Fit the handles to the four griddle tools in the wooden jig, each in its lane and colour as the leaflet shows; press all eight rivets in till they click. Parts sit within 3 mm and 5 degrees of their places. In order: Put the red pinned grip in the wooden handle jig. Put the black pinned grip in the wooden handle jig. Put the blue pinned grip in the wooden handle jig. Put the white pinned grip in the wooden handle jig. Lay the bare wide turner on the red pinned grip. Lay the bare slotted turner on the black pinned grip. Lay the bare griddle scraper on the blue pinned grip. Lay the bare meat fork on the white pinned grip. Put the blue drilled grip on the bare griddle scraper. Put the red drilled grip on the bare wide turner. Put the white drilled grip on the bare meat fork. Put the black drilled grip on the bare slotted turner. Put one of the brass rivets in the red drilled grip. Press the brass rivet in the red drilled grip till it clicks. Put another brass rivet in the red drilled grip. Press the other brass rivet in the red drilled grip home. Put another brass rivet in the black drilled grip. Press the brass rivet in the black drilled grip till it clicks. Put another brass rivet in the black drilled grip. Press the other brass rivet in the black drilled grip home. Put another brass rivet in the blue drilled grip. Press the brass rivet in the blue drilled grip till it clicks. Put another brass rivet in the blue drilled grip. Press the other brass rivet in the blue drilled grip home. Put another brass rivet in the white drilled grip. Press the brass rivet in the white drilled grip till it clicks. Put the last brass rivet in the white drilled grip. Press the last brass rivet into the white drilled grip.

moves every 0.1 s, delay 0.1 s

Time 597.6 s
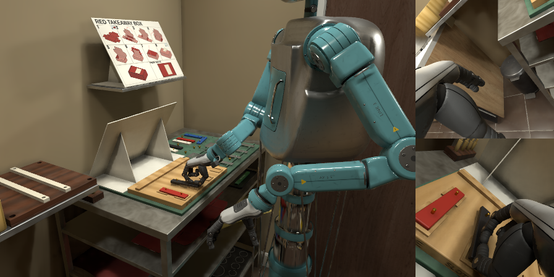C519 R487632505486599502415487550000t518537606i522552608m507545563e551578555 L517631420500600500600500500096t515512623i521394624m504394625e610565405

R502501501499500498500t500505498i498493496
R501501500502500497500t500503499i498495497
R500501499504500496500t500502500i498496498m500500501
R499501498505500495500t501503499e491495491
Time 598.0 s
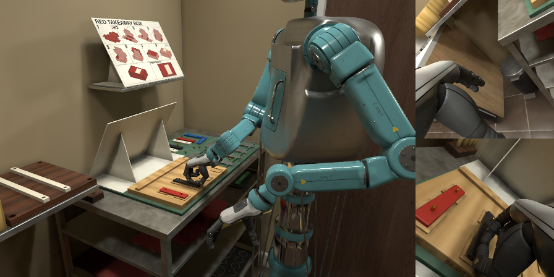C519 R487633505489599503414489550000t517537606i519553608m507545563e550578555 L517631420500600500600500500096t515512623i521394624m504394625e610565405

R499501498505500496500t501502499
R499501498504500498500t500501499i500499499m500500499
R500500500t500499500i500501500m500500499
Rt500499500
